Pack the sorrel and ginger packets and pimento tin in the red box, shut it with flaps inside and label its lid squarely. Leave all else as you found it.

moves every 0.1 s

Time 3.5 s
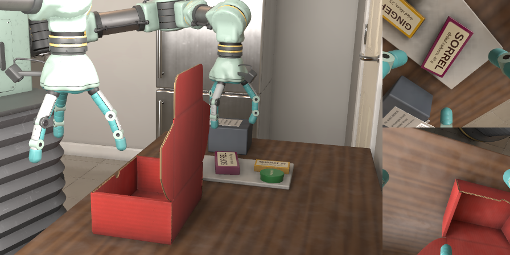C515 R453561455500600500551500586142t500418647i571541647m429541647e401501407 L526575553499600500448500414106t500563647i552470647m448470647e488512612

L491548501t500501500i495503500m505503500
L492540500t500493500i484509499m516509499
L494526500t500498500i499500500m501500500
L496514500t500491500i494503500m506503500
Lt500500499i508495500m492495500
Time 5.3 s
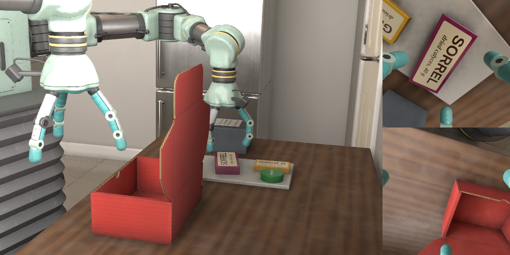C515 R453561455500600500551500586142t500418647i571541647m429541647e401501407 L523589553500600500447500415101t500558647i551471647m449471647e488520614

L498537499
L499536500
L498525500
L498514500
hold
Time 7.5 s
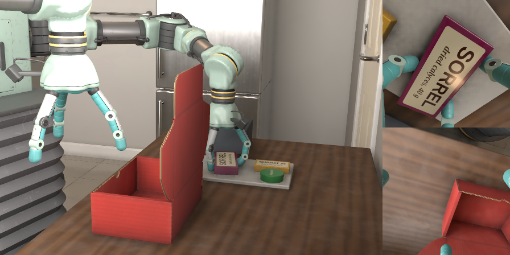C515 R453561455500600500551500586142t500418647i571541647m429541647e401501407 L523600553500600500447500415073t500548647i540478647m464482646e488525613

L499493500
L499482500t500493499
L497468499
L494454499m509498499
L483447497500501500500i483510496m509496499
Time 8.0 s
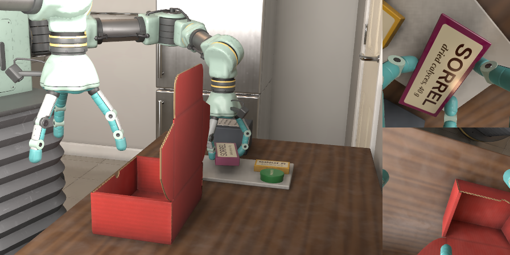C515 R453561455500600500551500586142t500418647i571541647m429541647e401501407 L523592553500600500447500415066t500543646i540477647m468489644e488522613

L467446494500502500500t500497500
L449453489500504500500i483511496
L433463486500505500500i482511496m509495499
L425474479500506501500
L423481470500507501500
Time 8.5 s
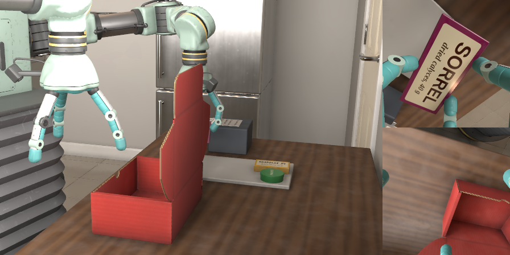C515 R453561455500600500551500586142t500418647i571541647m429541647e401501407 L502577548501600500443500418067t500544646i540477647m468488645e485516617

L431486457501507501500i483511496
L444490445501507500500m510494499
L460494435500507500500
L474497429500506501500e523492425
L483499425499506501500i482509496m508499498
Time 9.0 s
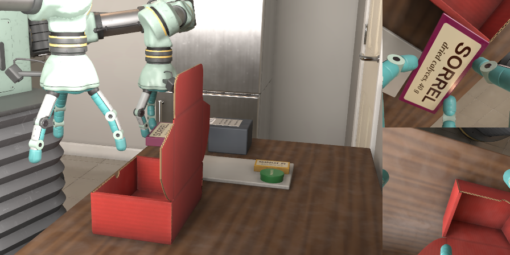C515 R453561455500600500551500586142t500418647i571541647m429541647e401501407 L485574527500600500436501423067t500543646i541478647m469487645e492513599

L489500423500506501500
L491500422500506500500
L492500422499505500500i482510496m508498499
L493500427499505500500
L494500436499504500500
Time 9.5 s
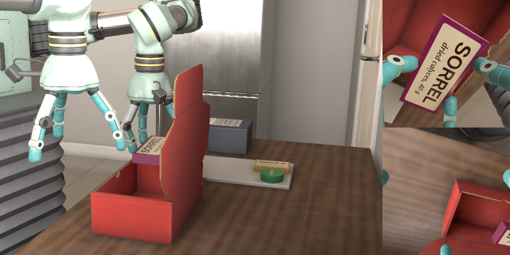C515 R453561455500600500551500586142t500418647i571541647m429541647e401501407 L482574498500600501431500428067t500544646i540477647m468488645e496511569

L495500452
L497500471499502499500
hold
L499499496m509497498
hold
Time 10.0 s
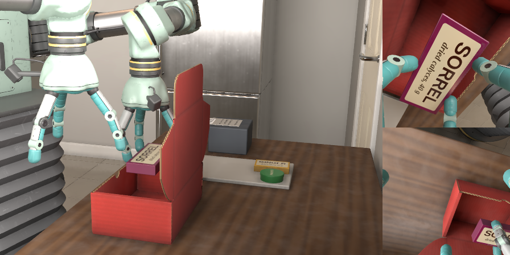C515 R453561455500600500551500586142t500418647i571541647m429541647e401501407 L481575488500600500429500430066t500544646i540477647m468488644e495511557

hold
Lm509497499
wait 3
L500498502i483511496
hold
hold
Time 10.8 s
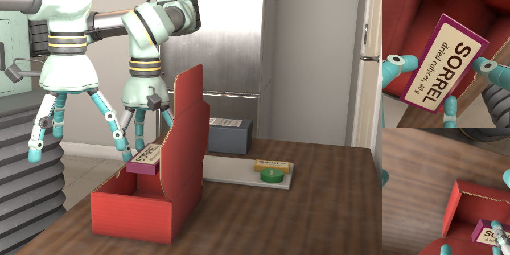C515 R453561455500600500551500586142t500418647i571541647m429541647e401501407 L481575488500600500429500430066t500544646i541477647m468488645e495511557

L499499501t500496499
hold
hold
L499508501
L500518502
L500532502
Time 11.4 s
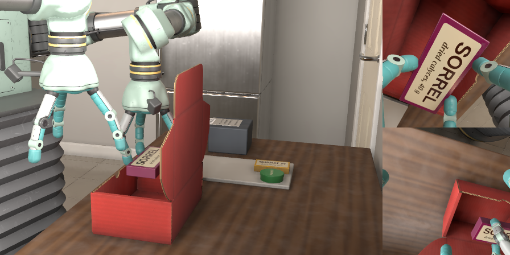C515 R453561455500600500551500586142t500418647i571541647m429541647e401501407 L481578488500600500429500430066t500544646i541478647m468488645e495512557

L500542502
L499548502i482510496
L499550501
L498545501
L499538501
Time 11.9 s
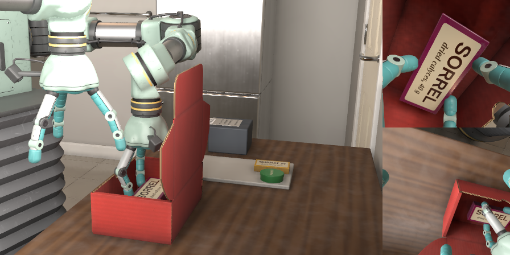C515 R453561455500600500551500586142t500418647i571541647m429541647e401501407 L481595489500600500429500430066t500543646i541477647m468488645e496523557

L499527501
L499519501
hold
Lt500497500m510497498
Li483511497
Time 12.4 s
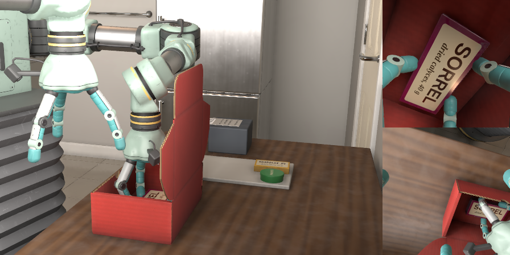C515 R452561455500600500551500586142t500418647i571541647m429541647e401501407 L481601489501600499429500430066t500543646i540477646m468488644e496528556

L499504501
hold
Lm509496499
Li487508498m507497500
Lt500499500i496503500m502499500
Lt500501500i501500500m499500500
Lt500503500i501499500m498499500
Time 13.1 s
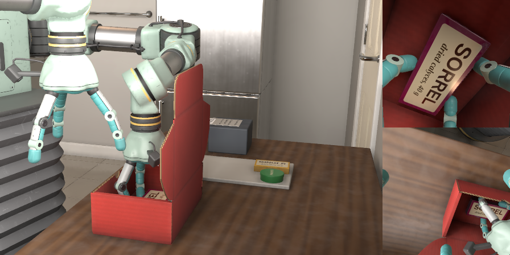C515 R453561455500600500551500586142t500418647i571541647m429541647e401501407 L481601489501600500429500430068t500544646i542477646m468489644e496528556

Lt500504500i502499500m497498500
Lt500505500i503498500m497497500
Lt500511500i509495500m485487501
Lt500508500i507496500m487487502
Li502498500m490489501
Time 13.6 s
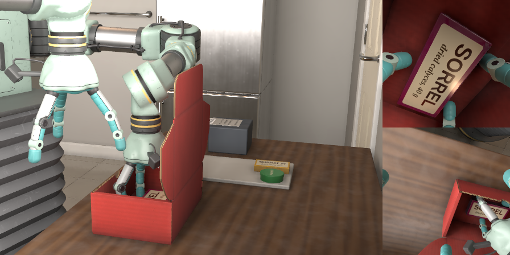C515 R453561455500600500551500586142t500418647i571541647m429541647e401501407 L481602489500600500429500430090t500554646i549472646m456479646e496528556

Lm497494501
L499497500
L499487500
L499474500m500499500
L499458501
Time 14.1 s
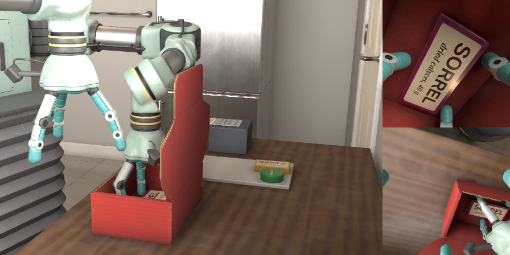C515 R453561455500600500551500586142t500418647i571541647m429541647e401501407 L481599489500600500429500430094t500555646i548472646m453473647e496527556

L500446503
L501440510500501500500e500466512
L503440521500502500500
L506453543501505500500
L510467564501508500500
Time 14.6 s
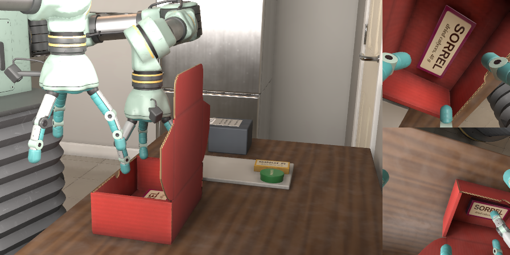C515 R453561454500600500551500586142t500418647i571541647m429541647e401501407 L482579493501600499428500431094t500555646i548472646m453473646e496514562

L513481581501510501500
L514489589500510501500
L517492591500511501500
L521494589500511500500
L532494582501512500500
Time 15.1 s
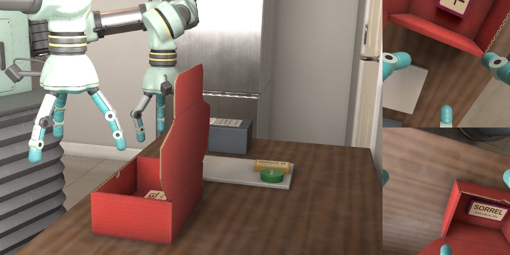C515 R453561455500600500551500586142t500418647i571541647m429541647e401501407 L488574521500600499420500440094t500555646i548472646m453472646e493511595

L545495573501512500500
L562496557501512500500
L575498542501512500500
L584500526501512500500
L588502515501512499500
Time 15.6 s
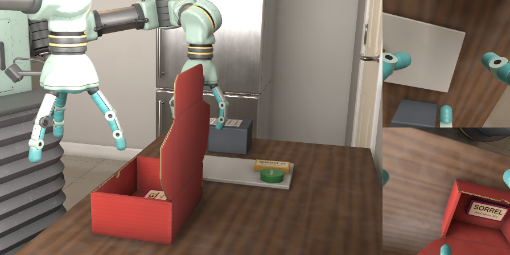C515 R453561455500600500551500586142t500418647i571541647m429541647e401501407 L511573546499600500411499454094t500555646i548472646m453472646e487511612

L590504505500511499500
L589508498500511499500
L584516493500511499500
L576523489500510498500
L556531490
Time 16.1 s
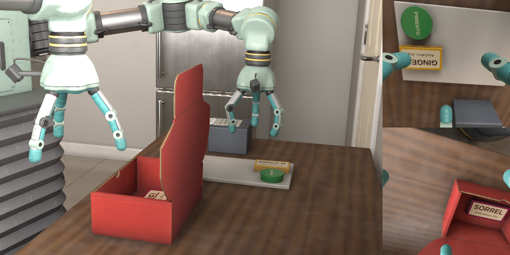C515 R453561455500600500551500586142t500418647i571541647m429541647e401501407 L541577547498600500406498466094t500555646i548472646m453472646e493512595

L535533492500505498500
L516527495
hold
hold
hold
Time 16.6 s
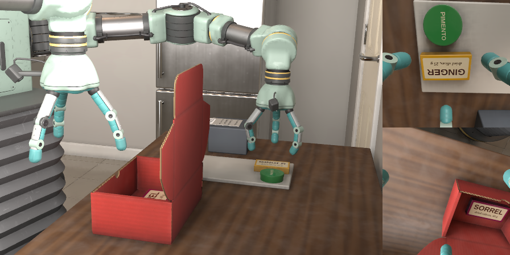C515 R453561455500600500550500586142t500418647i571541647m429541647e401501407 L554587545500600500404500471094t500555646i548472646m453472646e496518586

hold
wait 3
L498498499
L497498499
hold
hold
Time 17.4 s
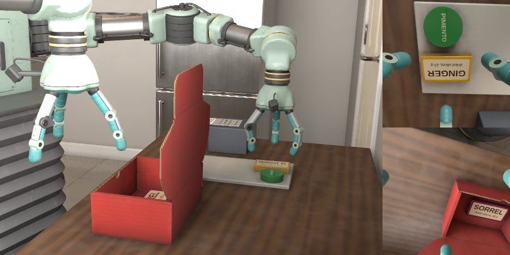C515 R453561455500600500551500586142t500418647i571541647m429541647e401501407 L554587544500600500404500471094t500555646i548472646m453472646e496519586

hold
L498512500500499500500t500498500i498501500m501501500
L498526499t500496500i495503500m505503500
L498537499t500498500i498501500m501501500
L498537499t500496500i495503500m505503500
